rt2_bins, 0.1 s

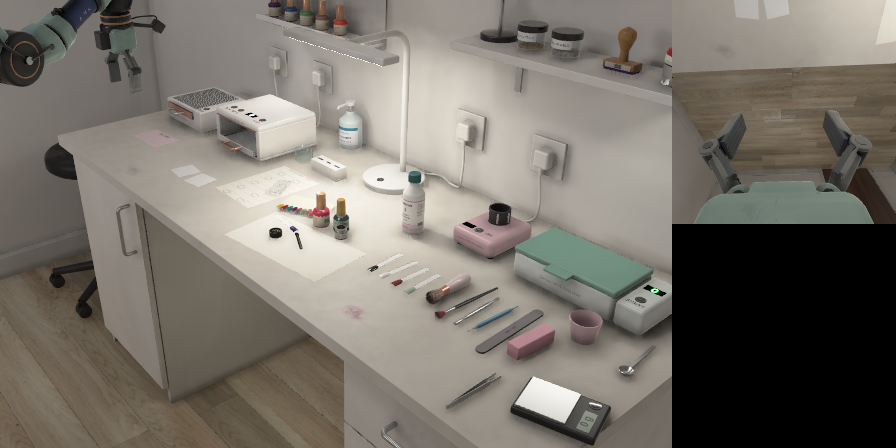R 481 218 1028, 0 0 -100, 0 -100 0, 95. Base. Camera -151 -1302 1511, 55 69 -46, 78 -63 -1

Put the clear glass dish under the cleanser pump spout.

0 126 124 122 128 126 130 69 128 128 128
